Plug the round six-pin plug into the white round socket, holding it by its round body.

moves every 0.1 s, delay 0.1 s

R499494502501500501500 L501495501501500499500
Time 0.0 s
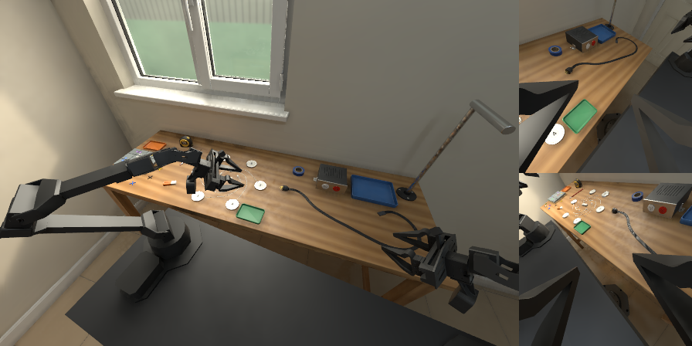C543 R584620311446558561581518555066 L484609359581557513517498401066

R497495506504498498500 L505497506
R493495513508495493500 L511500516501501501500
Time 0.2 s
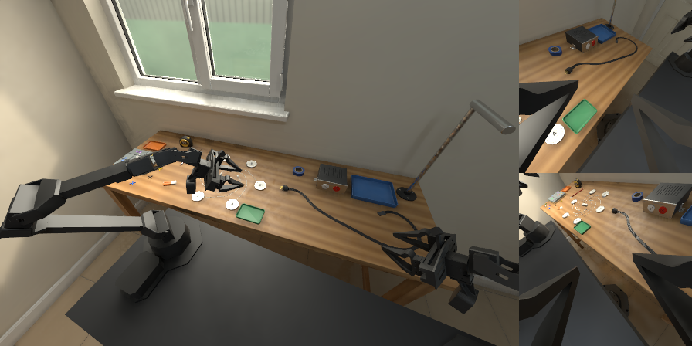C543 R584620311446558561581518555066 L484609359581557513517498401066

R488497523513490487500 L518505529501502503500
R483498531517485482500 L525510542501502504500
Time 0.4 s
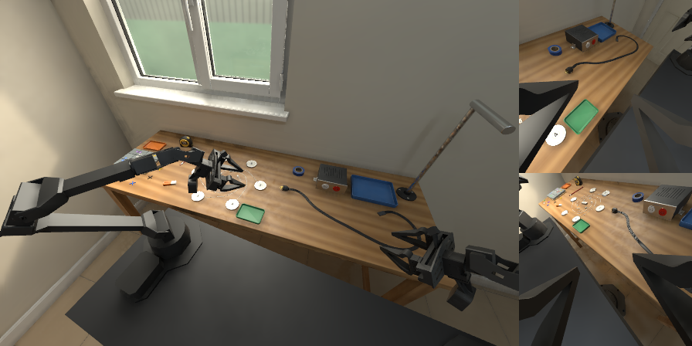C543 R583621313447558561580513558066 L486611361580559512515499401066

R480501536519482478500 L530516549500502506500
R478502539520481476500 L534522553499503507500
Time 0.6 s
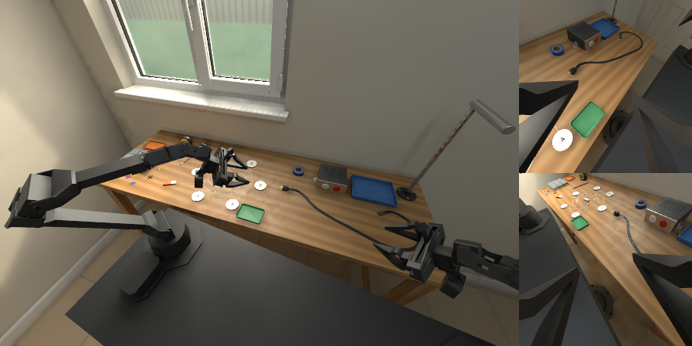C543 R580622319448559562573493568066 L490615370577563511513501401066

R477503540521480475500 L536525554499504508500
R477503540522479474500 L537528555499505508500
